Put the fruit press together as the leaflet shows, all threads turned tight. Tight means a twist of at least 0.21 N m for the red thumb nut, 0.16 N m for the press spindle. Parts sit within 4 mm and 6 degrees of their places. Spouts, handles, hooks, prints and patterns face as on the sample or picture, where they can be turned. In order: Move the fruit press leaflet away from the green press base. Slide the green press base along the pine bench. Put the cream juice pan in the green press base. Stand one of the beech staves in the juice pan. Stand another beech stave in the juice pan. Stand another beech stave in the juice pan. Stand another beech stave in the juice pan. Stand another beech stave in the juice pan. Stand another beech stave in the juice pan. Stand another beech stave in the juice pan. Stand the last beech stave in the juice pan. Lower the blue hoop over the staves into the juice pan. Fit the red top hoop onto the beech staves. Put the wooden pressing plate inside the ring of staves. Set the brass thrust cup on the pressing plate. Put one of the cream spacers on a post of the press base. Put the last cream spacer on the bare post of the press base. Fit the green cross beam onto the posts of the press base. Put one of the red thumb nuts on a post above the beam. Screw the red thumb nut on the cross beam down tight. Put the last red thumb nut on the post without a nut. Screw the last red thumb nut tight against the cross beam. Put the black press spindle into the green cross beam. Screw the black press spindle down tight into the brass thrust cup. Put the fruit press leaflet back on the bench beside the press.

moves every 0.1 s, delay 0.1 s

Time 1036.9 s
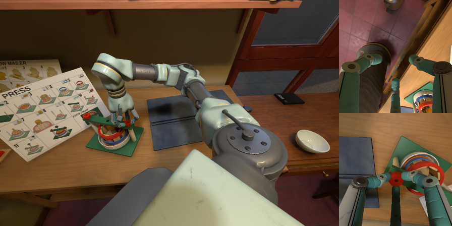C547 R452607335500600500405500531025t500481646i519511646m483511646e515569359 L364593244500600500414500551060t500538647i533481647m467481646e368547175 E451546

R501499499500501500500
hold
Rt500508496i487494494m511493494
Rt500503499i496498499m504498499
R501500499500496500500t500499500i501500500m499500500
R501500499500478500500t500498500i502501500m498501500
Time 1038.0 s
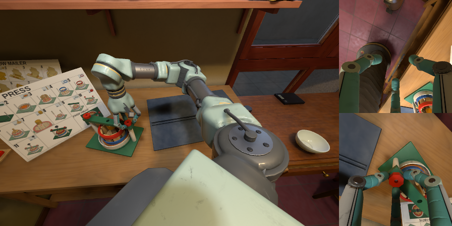C547 R452607335500600500403500476035t500475646i523513647m479513646e515565360 L364593244500600500414500551060t500538647i533481647m467481646e368547175 E451546

R501499499500432500500
R501499499500432500500
R501499500500433500500
R501498500500433501500
R501498500500433501500
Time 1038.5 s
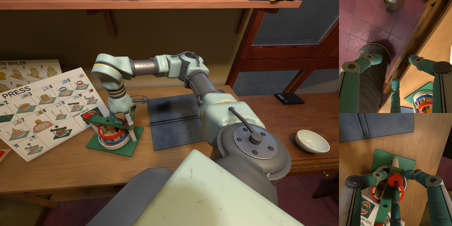C547 R452607335501600500467500406039t500472646i524514647m476514646e517557360 L364593244500600500414500551060t500538647i533481647m467481646e368547175 E451546

R501499499500432501500
R501499499500432500500
R501499499500432500500
R501498499500433500500
R501499499500433501500
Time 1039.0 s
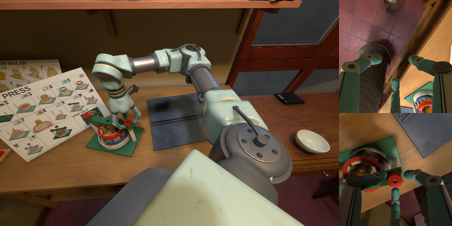C547 R452607335500600500561500420040t500472646i524514647m476514646e517551360 L364593244500600500414500551060t500538647i533481647m467481646e368547175 E451546

R501498499500432501500
R501499500500432501500
R501499500500432500500
R501499500500432500500
R501499499500432500500
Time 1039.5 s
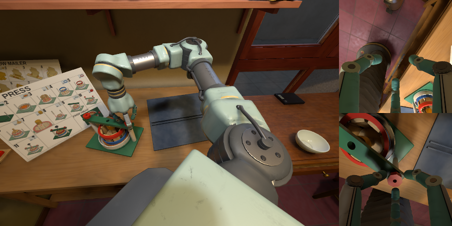C547 R452607335500600500600500507040t500472646i524514647m476514646e518545360 L364593244500600500414500551060t500538647i533481647m467481646e368547175 E451546

R501498499500432501500
R501498499500433501500
R501499500500433501500
R501499500500432501500
R501499499500432500500
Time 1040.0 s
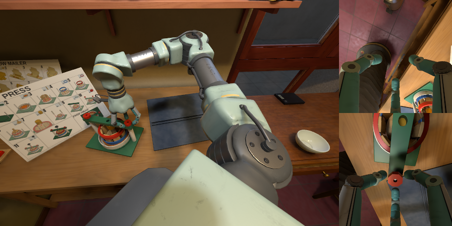C547 R452607335500600500550500587040t500472646i524514647m476514646e518540359 L364593244500600500414500551060t500538647i533481647m467481646e368547175 E451546

R501498499500432500500
R501499499500432500500
R501499500500432501500
R501499500500436501500
R501498499500454500500
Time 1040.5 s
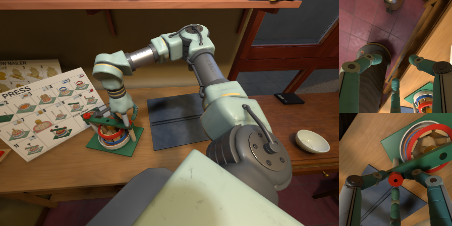C547 R452607335500600500454500589040t500472646i524514647m476514646e517536359 L364593244500600500414500551060t500538647i533481647m467481646e368547175 E451546

R501498499
hold
R501499500500499500500
hold
Rt500503500i496498500m503498500
Rt500508500i493496500m507496500
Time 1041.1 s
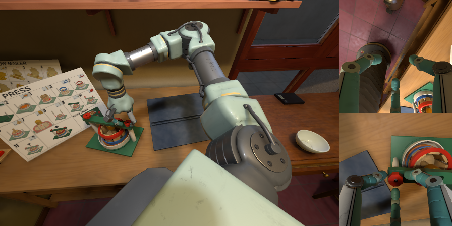C547 R452607335500600500423501564040t500472646i524514647m476514646e517534358 L364593244500600500414500551060t500538647i533481647m467481646e368547175 E451546

Rt500503499i495497498m505497498
Rt500501500i497499500m502499500
R501499499500504500500i500500499m504498500
R502499499500523500500t500498501m503499501
R502499499500544500500m504498501
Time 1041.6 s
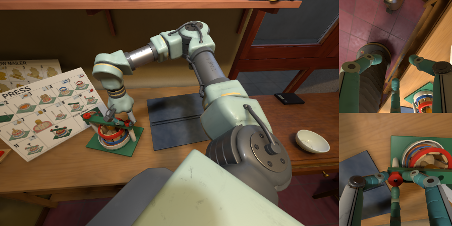C547 R452607335500600499423501564030t500476646i520512647m481511646e517534358 L364593244500600500414500551060t500538647i533481647m467481646e368547175 E451546

R502499500500561500500t500503499i495497498m504497498
R501499499500567500500t500509496i488493495m510493494
R501499499500569500500t500514494i483490492m515490490
R501499499500569500500t500511495
R501498499500569500500i485492493m514491492
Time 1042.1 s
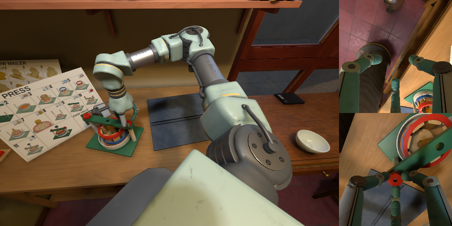C547 R452607335500600500492500600025t500478645i518510645m484510646e518538359 L364593244500600500414500551060t500538647i533481647m467481646e368547174 E451546

R501498499500569500500
R501498499500569499500
R500499499500569499500
R500499500500569500500
R500499500500569500500
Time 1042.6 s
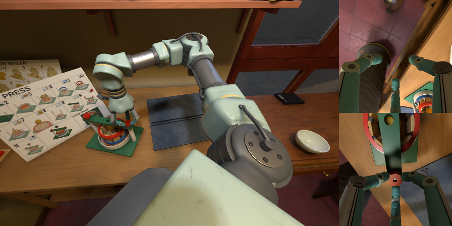C547 R452607335500600499580500560025t500478645i518510645m484510646e518543360 L364593244500600500414500551060t500538647i533481647m467481646e368547175 E451546

R501498500500568500500
R501498500500568500500
R501499500500569499500
R501499501500569499500
R501499501500569499500
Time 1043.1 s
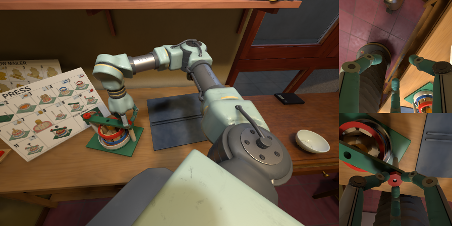C547 R452607335500600499594500466025t500478645i517511645m483510646e518548361 L364593244500600500414500551060t500538647i533481647m467481646e368547175 E451546

R501499501500569500500i488491493m515492492
R501499501500569500500
R502499501500569500500
R502499501500569499500
R502499501500569499500
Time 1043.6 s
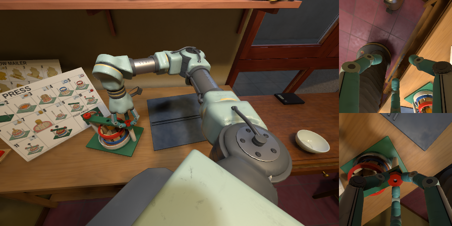C547 R451607335500600499522499402025t500479645i517511645m483511646e517554361 L364593244500600500414500551060t500538647i533481647m467481646e368547175 E451546

R503499501500569499500
R503499501500569500500
R503499501500569500500
R503499500500569499500t500509497i486490493
R503499500500569499500e494520497
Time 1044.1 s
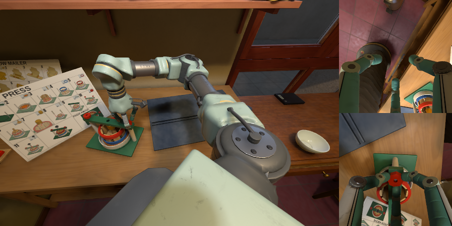C547 R452607335500600500429499429025t500479645i518511645m484511646e517561360 L364593244500600500414500551060t500538647i533481647m467481646e369547175 E451546

R503499500500569499500
R503499499500565499500
R503499499500561500500i484492492m512488492e493524495
R503499499500547500500
R503499498500529500500i482494491m510486492
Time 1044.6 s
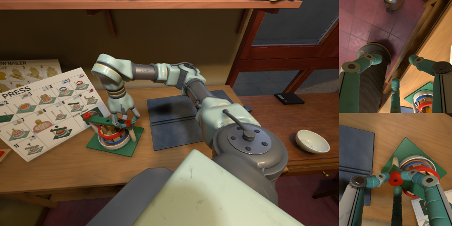C547 R452607335500600500402500518025t500479645i520508646m486514646e515569359 L364593244500600500414500551060t500538647i533481647m467481646e369547174 E451546

R501499499500500500500i481496492m509485493e499500500
Re500495501
hold
Rt500510496i481496492m509484493
R502499500
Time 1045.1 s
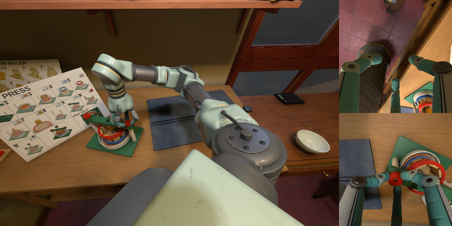C547 R451607335500600500405500532025t500479646i519509646m486513646e514571358 L364593244500600500414500551060t500538647i533481647m467481646e368547174 E451546

Rt500509496i483495492m510487493
Rt500505498i491498497m505493497
Rt500499500i500500501m500501500
R502499500500488500500t500498500i501501500m499501500
R502499500500469500500t500497500i502502500m497501500
R501499500500452500500t500496500i503502499m496501500
